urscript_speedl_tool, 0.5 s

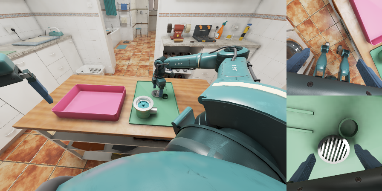R 102 446 529, 0 100 0, 29 0 -96, 91. L -311 189 149, 0 100 0, 74 0 67, 110. Base. Head -42 43. Camera 487, 0 68 73, 100 0 0

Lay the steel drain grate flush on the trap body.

speedl(in_tool([0.001, 0.001, 0.029, 0.01, -0.01, 0.00]), a=5) # right
rq_move(44) # right
speedl(in_tool([0.000, 0.000, 0.000, 0.00, 0.00, 0.00]), a=5) # left
rq_move(0) # left
set_base([0.000, 0.000, 0.000])
set_head([0.00, 0.00])
